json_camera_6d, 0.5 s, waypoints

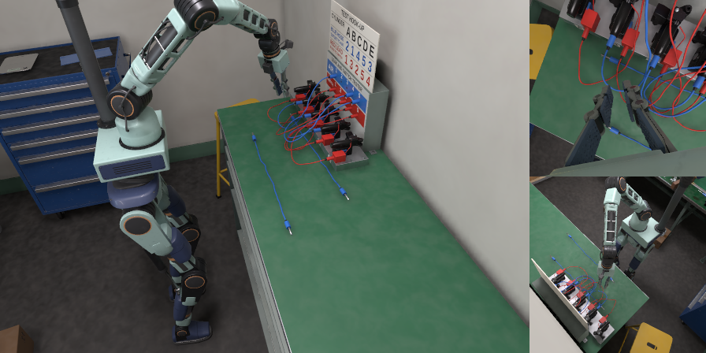R 68 -334 1545, 24 57 78, 80 34 -49, 21. Base. Camera 1772, -6 -77 -64
{"arm": {"position": [0.068, -0.334, 1.545], "rotation": [0.546, -0.745, 0.382, 0.804, 0.338, -0.490], "gripper": 0.021}, "base": [0.000, 0.000, 0.000]}

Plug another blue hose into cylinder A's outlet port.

{"arm": {"position": [-0.014, -0.243, 1.549], "rotation": [0.041, -0.834, 0.550, 0.997, -0.003, -0.078], "gripper": 0.021}, "base": [0.000, 0.000, 0.000]}
